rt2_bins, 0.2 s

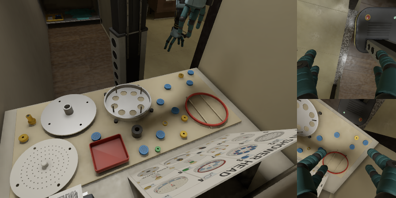R 337 -4 1090, -1 -1 -100, -37 93 -1, 78, tips 19 -46 131, 19 48 131, -19 48 131, -19 -48 131. L 0 310 758, 0 0 -100, 0 -100 0, 112, tips 19 66 131, 19 -66 131, -19 -66 131, -19 66 131. Base. Camera 743 -527 1358, -52 45 -73, 59 80 8

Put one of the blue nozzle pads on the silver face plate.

0 128 165 107 129 128 175 126 128 135 128 128 123 128 128 123 128 128 133 128 128 128 128 128 128 128 0 128 128 128 128 128 128 128 128 128 128 128 128 128 128 128
